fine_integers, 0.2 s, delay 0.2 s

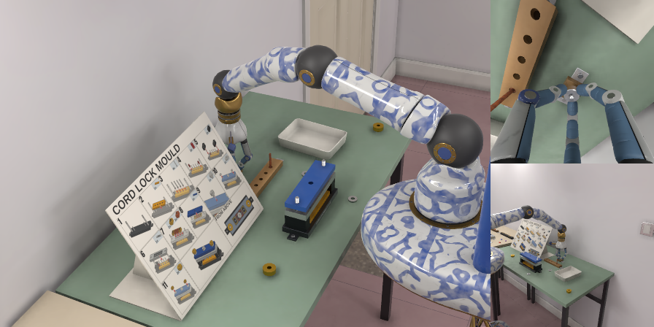R 668 -125 32, 0 0 -100, 100 1 0, 21, tips 0 -18 146, 14 8 146, -17 11 147. Base. Camera -189 1316 1209, 40 -71 -57, -89 -46 -5
66771,-12494,3248,22086,22328,32,2052,0,-1804,14641,1443,785,14612,-1733,1060,14699,0,0,0

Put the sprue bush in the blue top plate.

66783,-12490,4118,22088,22330,37,580,0,-685,14143,131,201,13912,-235,158,13899,11,4,2
